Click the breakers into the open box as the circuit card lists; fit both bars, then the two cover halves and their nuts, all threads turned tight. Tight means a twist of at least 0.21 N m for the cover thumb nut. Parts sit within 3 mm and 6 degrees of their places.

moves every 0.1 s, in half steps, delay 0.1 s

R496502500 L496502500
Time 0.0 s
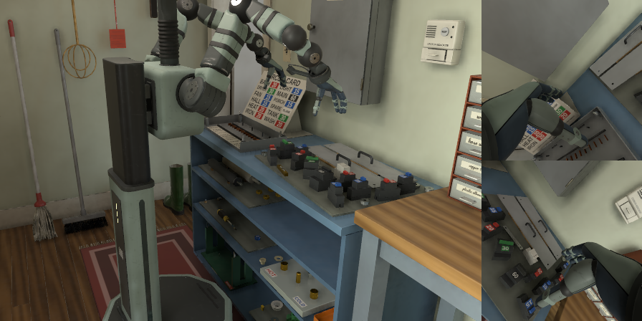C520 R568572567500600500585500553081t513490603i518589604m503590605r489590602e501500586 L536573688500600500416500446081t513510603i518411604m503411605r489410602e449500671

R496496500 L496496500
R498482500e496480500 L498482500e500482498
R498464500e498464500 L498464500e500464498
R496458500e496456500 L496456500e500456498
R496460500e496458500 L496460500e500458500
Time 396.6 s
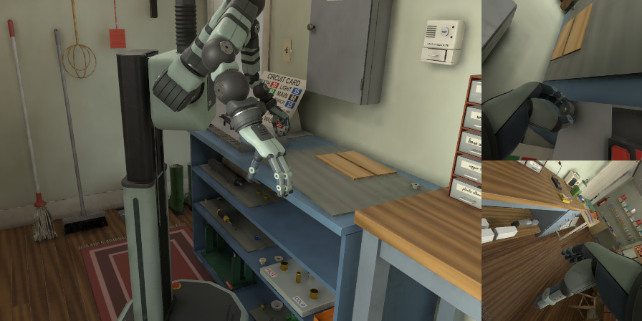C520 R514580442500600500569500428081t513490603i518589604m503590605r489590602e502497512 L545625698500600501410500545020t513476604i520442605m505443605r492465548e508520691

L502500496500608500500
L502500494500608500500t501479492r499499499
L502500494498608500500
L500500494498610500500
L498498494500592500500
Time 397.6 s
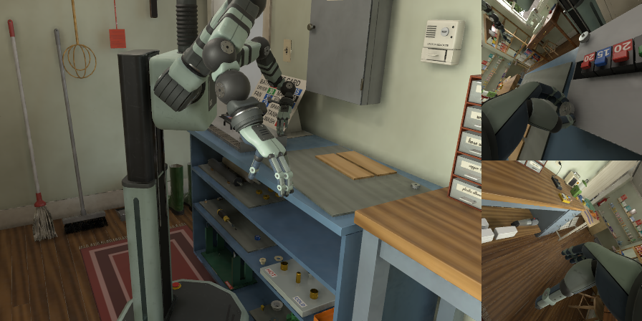C520 R514580442500600500569500428081t513490603i518589604m503590605r489590602e502496511 L546625698500600500523500597020t513476604i520443605m505443605r491464547e517537690

hold
hold
hold
L498500498500500500500
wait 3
L498500496500498502500t500484495i499506498m500508497
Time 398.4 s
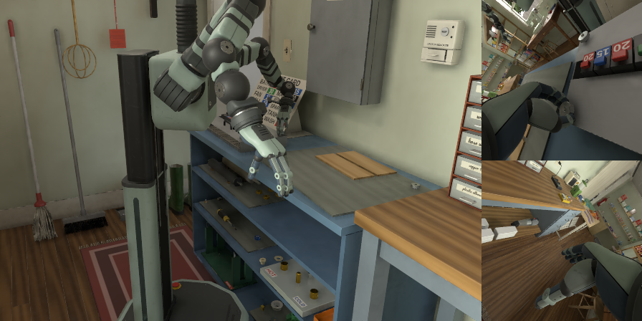C520 R514580442500600500569500428081t513490603i518589604m503590605r489590602e502496512 L546625699501600499523500597020t513475604i520442605m505443605r491464547e517538691

L498498494502492502500t500494498i500502499m500503499
L498498494502474502500t500501500i500499500m500499500
L498500494500452500500
L498500496500426500500i500498500m500499500
L498500498500406500500t501499500m500498500
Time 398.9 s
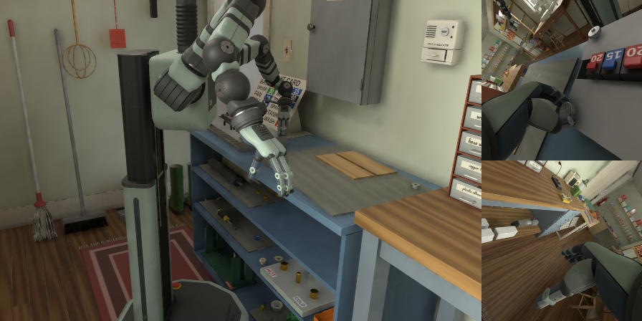C520 R514580442500600500569500428081t513490603i518589604m503590605r489590602e502496512 L546625698500600500503500600024t512479604i520441605m505442605r491464547e516534691

L496502498500398500500t502499499i500498500m500498500
L496502498500394502500i500499500m500499500
L498500498500392502500i500501500
L498500498502394500500t502498500
L498502500502392500500t502498500
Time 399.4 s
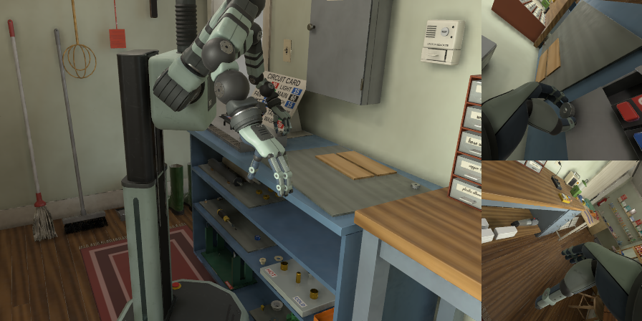C520 R514580442500600500569500428081t513490603i518589604m503590605r489590602e502496512 L545625698500600499420500560027t512480604i520440605m505441605r491464547e509522691

L498502498502394502500
L498500498502398502500
L498500498502402500500t501498500
L498502498502412500500e536472441
L498502500502422500500t499499500
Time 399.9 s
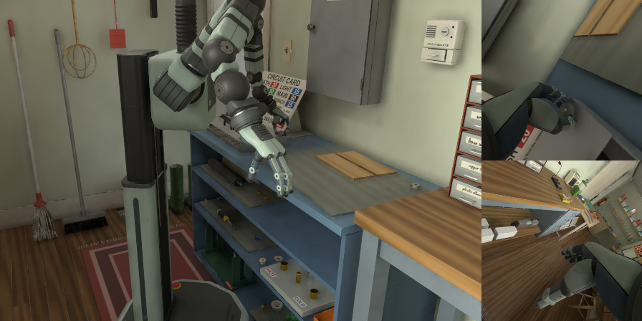C520 R514581442500600500569500428081t513490603i518589604m503590605r489590602e502497512 L545625698499600500409499458025t514478604i520441605m505441605r491464547e513511680

L498502500502424500500t499500500
L498502500500422500500e550496424
L500502498500420500500
L500502500500414502500
L498502500502404502500
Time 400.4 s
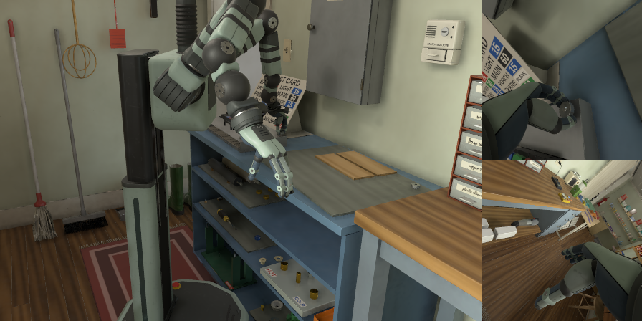C520 R514581441500600500569500428081t513490603i518589604m503590605r489590602e502496512 L545625698500600499455500411025t513478604i520441605m505441605r491464547e524512665

L498500500502396502500
L498502500502392500500
L498502500500412500500
L498502500500456500500
hold
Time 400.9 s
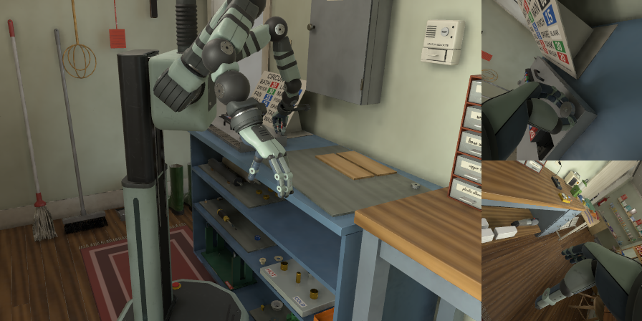C520 R514581441500600500569500428081t513490603i518589604m503590605r489590602e502496512 L546625697500600500543500410026t513479604i520441605m505441605r491464547e531518658

hold
hold
hold
hold
L498504504
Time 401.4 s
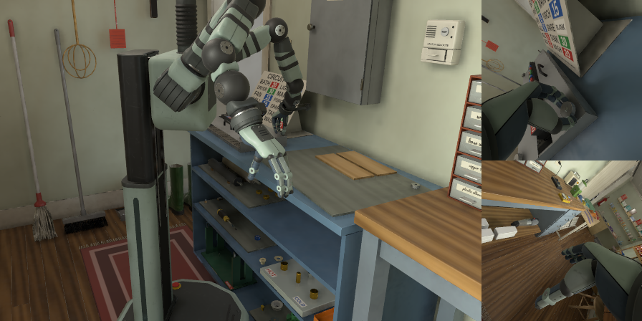C520 R514581441500600500569500428081t513490603i518589604m503590605r489590602e502496512 L546625697500600500548500412026t513479604i520441605m505441605r491464547e531518658

L498506504
hold
hold
Lt500499500i500499500r500501502
Lt500501500i500502500m500504500r501502509
L498500500i500504500m500505500
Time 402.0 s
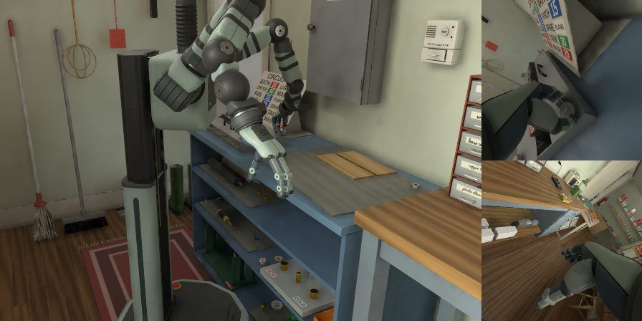C520 R514581441500600500569500428081t513490603i518589604m503590605r489590602e502496512 L546625698500600500547500412026t513480604i520441605m505441605r491465547e532519658

hold
L498502500500502500500i500504500m500505500
Li499499500m500505500
L498502500500504500500t500496500i499501500m500501500
L500502500498522500500t501487497i499505499m500504498r500500498
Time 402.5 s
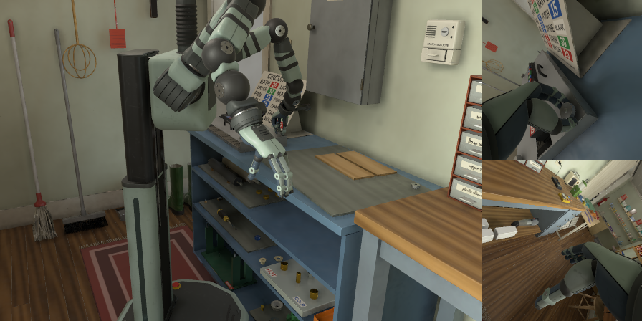C520 R514581442500600500569500428081t513490603i518589604m503590605r489590602e502496512 L545625698500600501546500411024t513481604i520443605m505446606r492466555e532519658

L500502500498546500500t501482495i499508498m500506496
L498502500500574500500t501487496i499506498m500506497r500500497
L498502502500596498500t500486496i499507498m500507497
L498500502500602498500t500485496i499508498m500508497r500500498
L498502500500600498500t500482494i499510497m500509496r500500498
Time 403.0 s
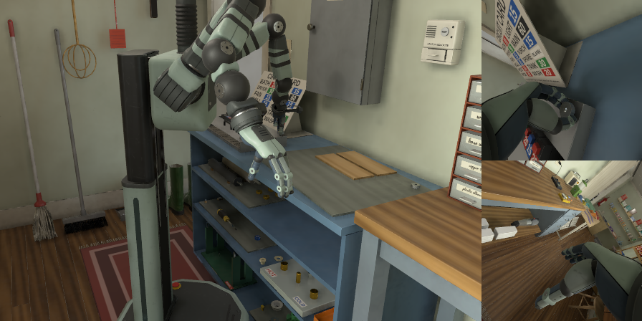C520 R514581441500600500569500428081t513490603i518589604m503590605r489590602e502496512 L545625698500600500475500403021t514478604i520444605m505446605r492466552e528514660

L498502500500590498500t501480494i499511497m500510496r500500498e454474558
L500500500500580498500r500500498
L500500500500574500500t500481494r500500498
L500500500500576500500
L500500500500578500500r500499498
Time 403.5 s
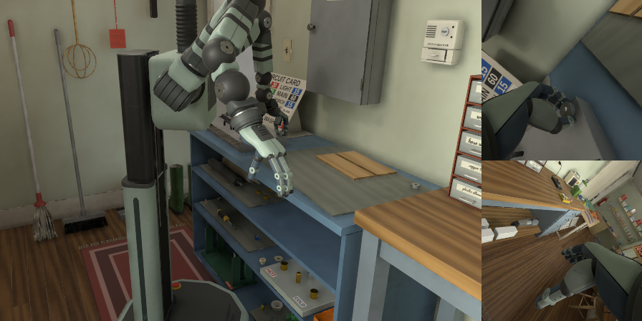C520 R514581442500600500569500428081t513490603i518589604m503590605r489590602e502496512 L545626698499600500414500449020t513478604i521444605m505446605r492466549e514511679

L500500498498582500500
L500500498498596500500
L500500498498604498500
L498500498500608498500r499499499
L498500498500606498500
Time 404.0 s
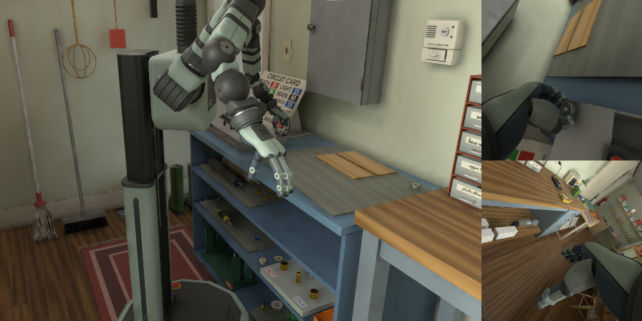C520 R514580442500600500569500428081t513490603i518589604m503590605r489590602e502496512 L546626698499600500403500526020t513478604i521444605m505446605r492465548e508517689

L498500498500606498500
L498500498500606498500
L498498498500608500500
L498498498500606500500
L496498498500604500500
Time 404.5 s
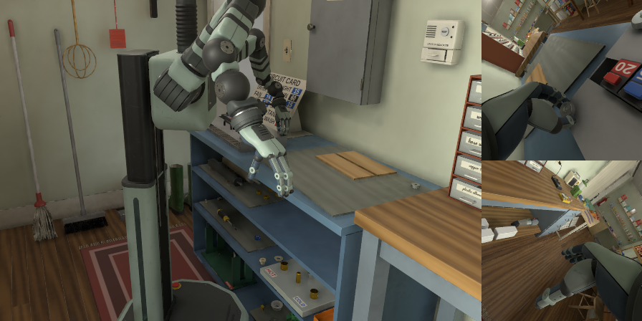C520 R514580442500600500569500428081t513490603i518589604m503590605r489590602e502496512 L546625698500600500472500596020t513477604i521444605m505446605r491464547e513529692

L496498498500590500500
L496498498500548500500
hold
hold
L496500500500500500500
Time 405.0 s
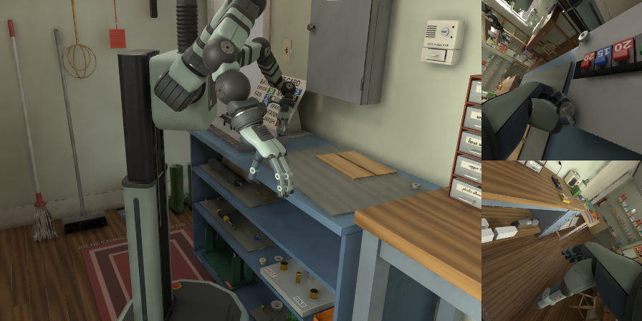C520 R514581442500600500569500428081t513490603i518589604m503590605r489590602e502496512 L546625698500600500524500597020t512477604i521444605m505446605r491464547e518538690

hold
hold
hold
L496498500500494502500t501487496i498508498m500508497
L496498500500488502500t500496499i499502499m500502499
L496498500500470502500t500501500i500499500m500499500
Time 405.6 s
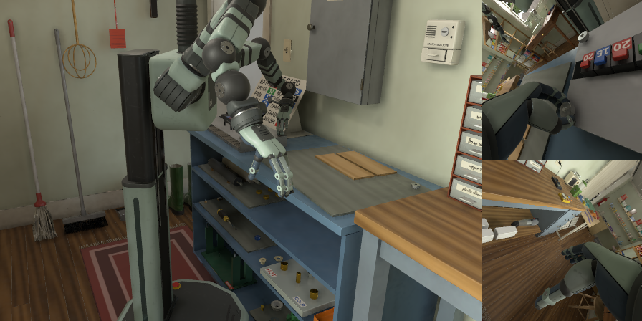C520 R514581442500600500569500428081t513490603i518589604m503590605r489590602e502496512 L546625698500600500524500597020t512477604i521444605m505445605r491464547e518538690

L498498500502450502500
L498500498502424502500t501501500
L500502498500402500500t501501500i500499500m500501499
L498502500500396500500t501503500i500498500m500499499
L498502500500394502500i500497500
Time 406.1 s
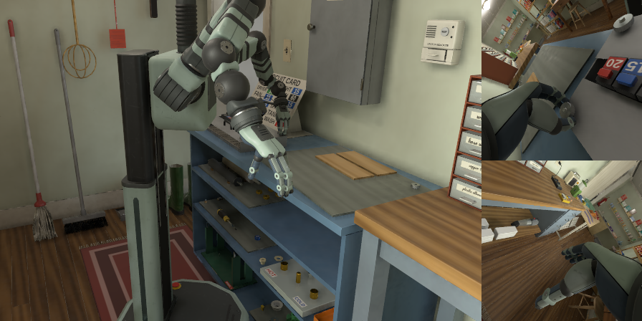C520 R514581442500600500569500428081t513490603i518589604m503590605r489590602e502496512 L545625698500600500459500591025t512479604i521442605m505443606r491464547e512527692

L498502500500394502500t500502500i500499500
L498502500502396500500m500498500r500501502
L498500498502394500500r500501504
L498500498502396500500m500499500r501502505
L498502500502400500500t500499500i499500500r501501505
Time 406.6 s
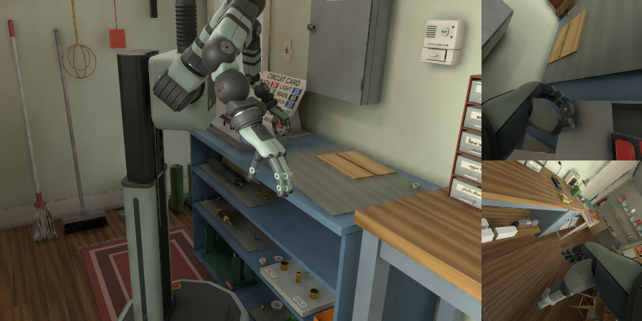C520 R514581442500600500569500428081t513490603i518589604m503590605r489590602e502496512 L545626698499600499401499513029t512482604i521440605m505440605r491465550e509516687

L498502500502402500500r500501504
L498500498502410500500r500500503
L500500498502420500500
L500502498500424500500r500500501e546488426
L500502500500422500500e541496433
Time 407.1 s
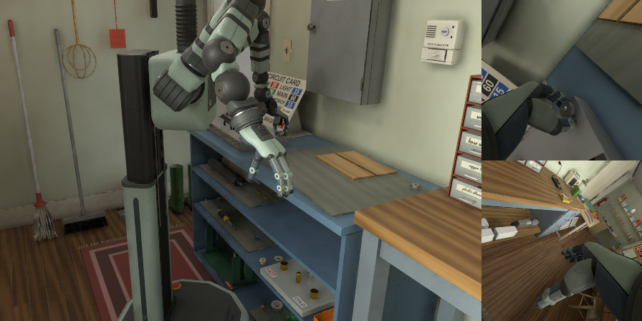C520 R514581442500600500569500428081t513490603i518589604m503590605r489590602e502497512 L545626698500600500425499433028t512481604i520440605m505440605r492466555e520511671

L500502500500420500500
L500502500502414502500
L500502500502404502500
L500502500502396500500
L498502500500392500500
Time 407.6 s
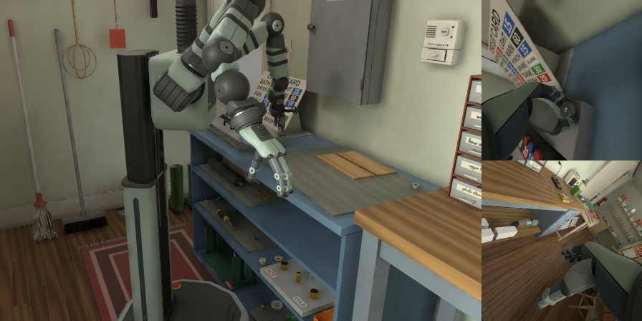C520 R514581441500600500569500428081t513490603i518589604m503590605r489590602e502497512 L546625698500600500499500400028t512481604i520440605m505440605r492466555e530516657

L498502500500412502500
L498502500500456502500
L498502500500488500500
hold
hold
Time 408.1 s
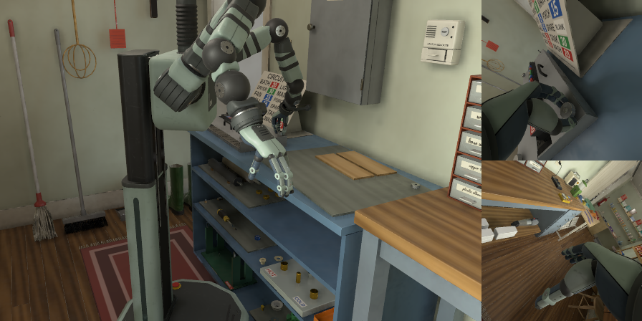C520 R514581442500600500569500428081t513490603i518589604m503590605r489590602e502496512 L546625698500600500548500412028t512481604i520440605m505440605r492466555e532519658

hold
Li500502500m500501500
Lt500496500i500505500m500505500
L498502500500502500500i500505500
L498502500i500505500m500505500
Lt500502500i500501500m500505500
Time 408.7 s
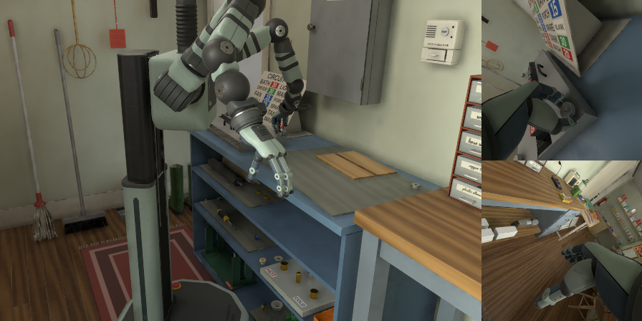C520 R514581441500600500569500428081t513490603i518589604m503590605r489590602e502496512 L546625698500600500547500412024t512479604i520443606m505443605r492466555e532519657

L500502500500504500500t501496499i500504499m500502499
L500502500500524500500t501487497i499507498m500505498r500500498
L500504500498548498500t502479494i499510497m500508496
L500502500498574498500t501484496i499508497m500506497r500500497
L500502500500594498500i499509497m500507497
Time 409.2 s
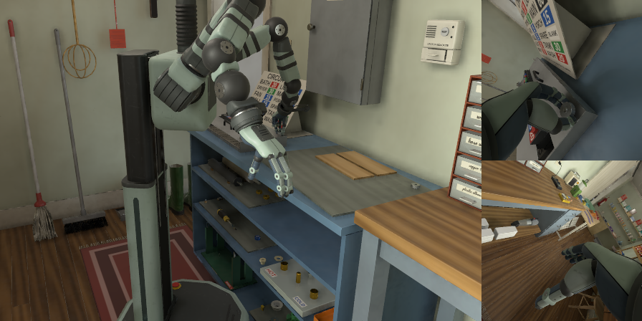C520 R514581441500600500569500428081t513490603i518589604m503590605r489590602e502496512 L545625698500600500523500403021t512478604i520444606m505445605r492466553e530516657

L500502500500602498500r500500498
L500504500500600500500t502482495i498511497m500509497r500500498
L500502500500590498500t502480493i498513496m499510496r500500498e456476556
L500502500500578498500t502482494i498511497m499509497r500500498
L500502500500574500500t502484495i499510497m500508497r500499498
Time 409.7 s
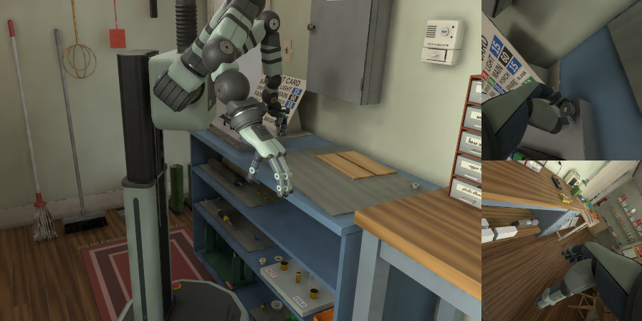C520 R514581442500600500569500428081t513490603i518589604m503590605r489590602e502497512 L545626698500600500444500417020t512477604i520444605m505445605r492466551e524512666

L500502498500576500500t502485496i499509498m500507498r500499498
L500502498500580498500r500499498
L500502498498582498500
L500502498498594500500t502483495i499511497m500508497r500499499
L500502498500604500500t501483495
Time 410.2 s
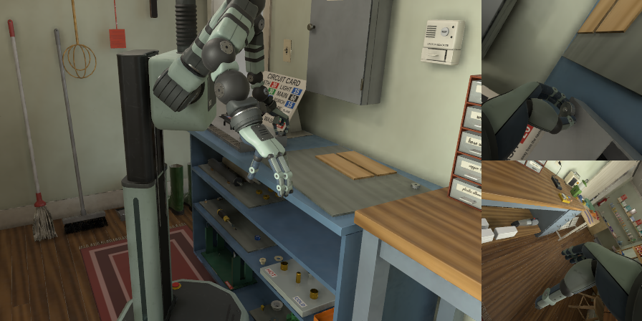C520 R514580442500600500569500428081t513490603i518589604m503590605r489590602e502497512 L546626698500600500401500486020t513478604i520444605m505446605r492465548e509515686

L500502498500606498500t501484495i499510497m500507497
L500502498500606498500t501481494i498511497m500508497
L498502498500606498500t502479493i498512496m500509496
L498500498500606500500t502478492
L498500498500604500500i498513496
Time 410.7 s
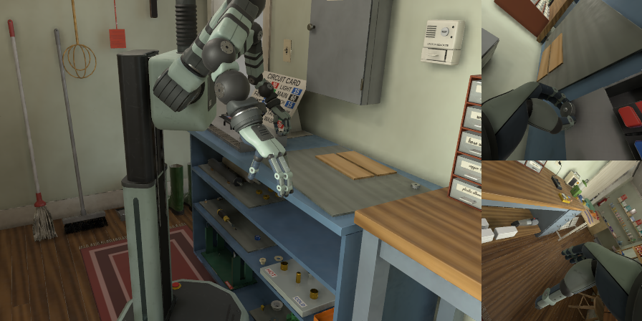C520 R514581442500600500569500428081t513490603i518589604m503590605r489590602e502497512 L546626698501600500429500570020t513478604i520444605m505446605r492464547e510524691

L498500498498606500500t501481494i498512497m500508497
L496500498500606500500t501479493i498513496m500509496
L496500498500588500500
L496500498500546500500m499510496
L496500500500512500500t502481494
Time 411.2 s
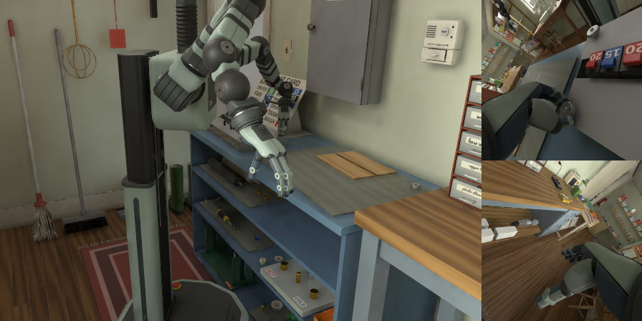C520 R514581442500600500569500428081t513490603i518589604m503590605r489590602e502497512 L546626698500600500521500598020t512477604i520444606m506445605r492464547e518538690

Lt501483495i499511497m499508497
Lt501485496
Lt501491497i499506498m500505498
L498500500500496500500t501498500i499501500m500501500
L496500500500486500500t501500500i499499500m500499500
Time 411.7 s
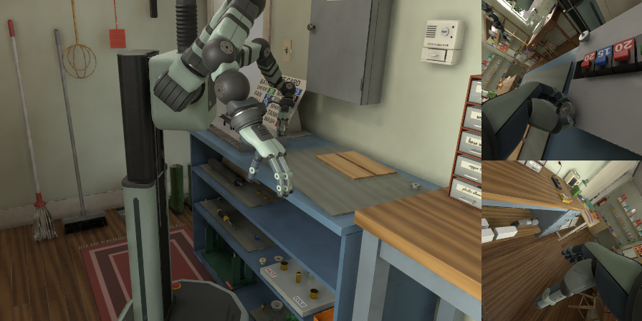C520 R514581442500600500569500428081t513490603i518589604m503590605r489590602e502496512 L546626698500600500523500597021t512478604i520443606m505445605r492464547e518538690

L496500500502468500500t500501500
L498502498500446502500i500499500
L498502498500418502500t500501500m500500499
L498502500500400500500t501502500i500497500m500498500e468440504
L498500500502394500500m500497500
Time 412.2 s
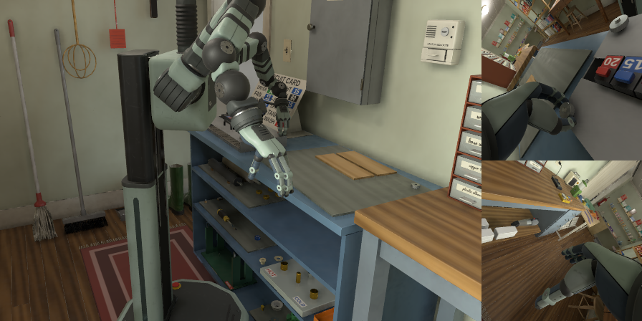C520 R514580442500600500569500428081t513490603i518589604m503590605r489590602e502496512 L545626698500600500463500593026t512480604i520441606m505443605r492464547e513529692

L498502498500394500500m500498500
L498502498500396500500r500501502
L498502500502396502500i500501500r500501504
L500500500502396502500m501500500r500501504
L500500500502398500500r500501505
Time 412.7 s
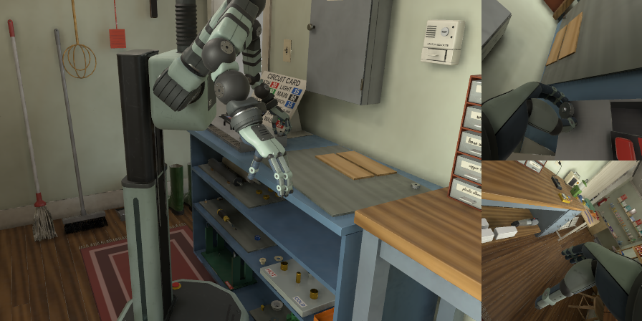C520 R514581442500600500569500428081t513490603i518589604m503590605r489590602e502496512 L545626698499600500402499517029t513481604i520440606m505441605r492465550e508517689

L498502500502400500500r500501504
L498502500502404500500
L498502498502414500500i500500499
L500502500502422500500r500500501
L500502500500424500500
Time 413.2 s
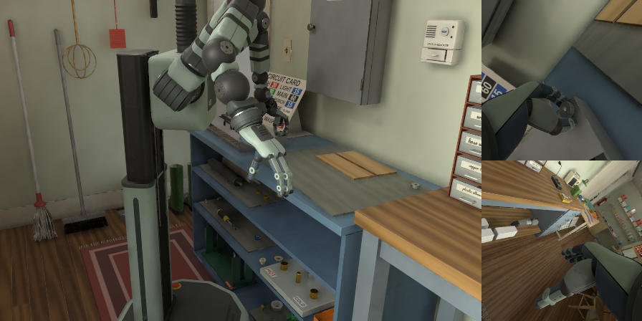C520 R514581442500600500569500428081t513490603i518589604m503590605r489590602e502496512 L545626698499600500423499436028t513481604i520441605m505441605r492466554e518511674

L498502500500424500500
L498502500502422500500
L500502500502412500500
L498502500500400502500
L498502502500394502500
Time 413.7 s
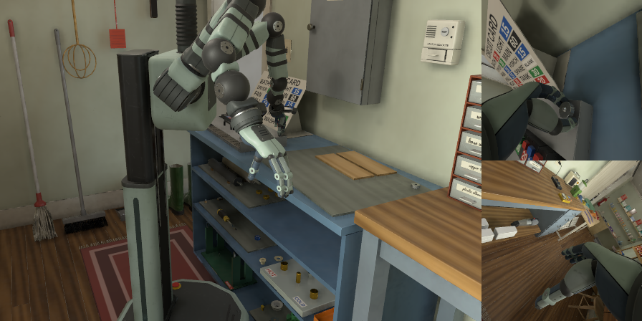C520 R514581441500600500569500428081t513490603i518589604m503590605r489590602e502496512 L546626698500600500493500400028t513481604i520440605m506441605r492466555e530515657

L498502500502392500500
L498502500502420500500
L500502500500464500500
Lr500500501
hold
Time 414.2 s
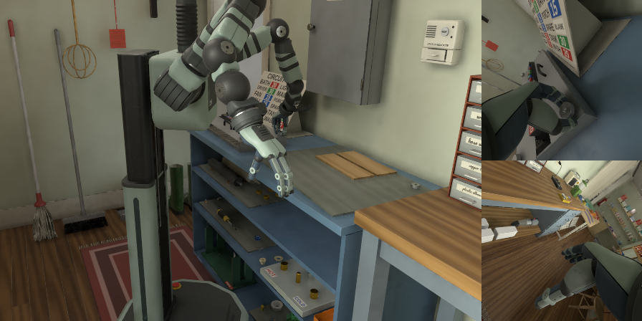C520 R514581442500600500569500428081t513490603i518589604m503590605r489590602e502496511 L546626698500600500548500412028t513481604i520440605m506441605r492466555e532519656

Li500499500m500501500
L498502500t500497500i500502500m500504500
Lt500496500i500503500m500505500
Lt500496500m500505500
L498500500500502500500t500501500i500504500m500500499
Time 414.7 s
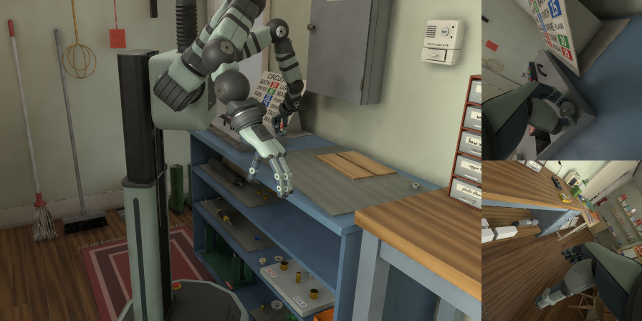C520 R514581441500600500569500428081t513490603i518589604m503590605r489590602e502496511 L546626698500600500548500412024t513480604i520442605m506443606r492466556e532519656

Lt500499500i500499500m500502499
L498502500500502500500t501490498i500503499m500506498r500500499
L498502500500516500500t501482495i499507498m499510497r500500497
L498502500500536500500t501484495m499508497
L500500502500562500500t501485496m500508497
